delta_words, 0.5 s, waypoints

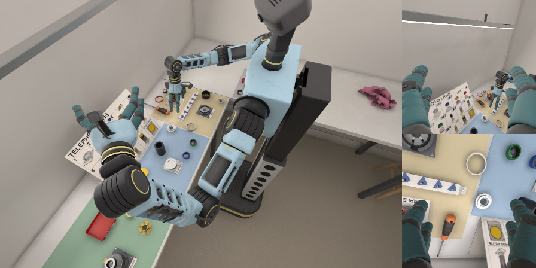R -134 782 734, 0 98 -18, -13 -18 -97, 112, tips 19 -66 131, 19 66 131, -19 66 131, -19 -66 131. L -212 334 303, -37 7 93, 93 -6 38, 112, tips 19 66 131, 19 -66 131, -19 -66 131, -19 66 131. Base. Camera 937, 0 83 56, 100 0 0

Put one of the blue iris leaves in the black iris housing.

R left 2 down 8 away 25 tipaway 11 cw 2 tipright 1t500500500i500500500m500500500r500500500 L right 0 tipaway 0 B500500500
